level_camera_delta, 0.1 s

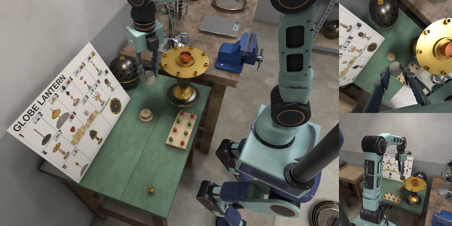R -74 558 607, -1 100 0, 82 1 57, 36. Camera 799, 0 79 61, 100 0 0

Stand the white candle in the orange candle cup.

R536480530500500499497
